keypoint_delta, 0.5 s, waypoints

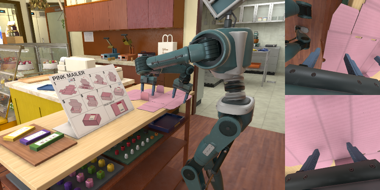R 28 398 1352, -9 99 -14, 82 0 -57, 80. L 225 393 1194, -16 96 24, -79 -27 55, 70. Base. Camera 430, -1 29 96, 100 2 0

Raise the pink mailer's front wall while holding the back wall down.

R498513500500501499501501500 L498512505500500499500499498 B500500500
